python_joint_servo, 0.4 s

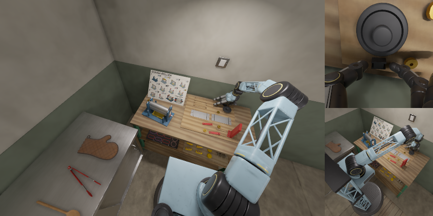R joints 27 68 23 64 -25 44 -100, 928 -200 899, 15 2 -99, -14 99 0, 46, tips 0 -36 176, 30 124 158, 0 34 178, -30 125 157. Torso joints 631. Base. Head 17 52. Camera 13 248 1775, 59 17 -79, 29 -96 1
arm.servo_j([0.464, 1.195, 0.406, 1.114, -0.437, 0.769, -1.740])
arm.gripper.move(0.046)
arm.move_thumb(0.000, -0.036, 0.176)
arm.move_index(0.030, 0.124, 0.158)
arm.move_middle(0.000, 0.034, 0.178)
arm.move_ring(-0.030, 0.125, 0.157)
torso.move(0.631)
base.move(0.000, 0.000, 0.000)
head.move(0.289, 0.901)

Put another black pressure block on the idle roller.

arm.servo_j([0.463, 1.199, 0.405, 1.113, -0.438, 0.765, -1.740])
arm.gripper.move(0.047)
arm.move_index(0.030, 0.125, 0.157)
head.move(0.287, 0.901)
